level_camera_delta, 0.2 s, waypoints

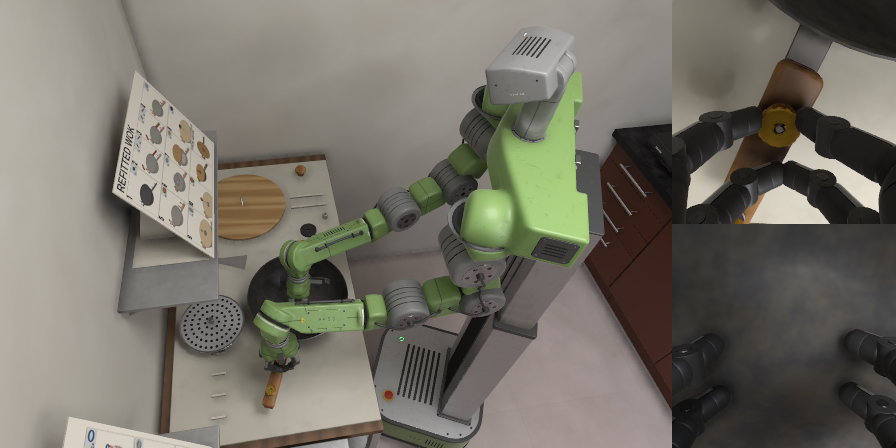R -82 1297 732, -1 100 0, -1 -1 -100, 70, tips 18 -43 146, 18 43 146, -18 43 146, -18 -43 146. L -116 1227 507, 0 100 0, 98 0 21, 16, tips 19 13 146, 18 -19 146, -18 -5 145, -18 5 145. Base. Camera 1327, 2 78 63, 100 -2 0

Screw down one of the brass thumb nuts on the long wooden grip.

R503513502500500499485t500499500i500497501m500500501r500503501 L498500499500509500485t500476487i500536481m500531479r500469479
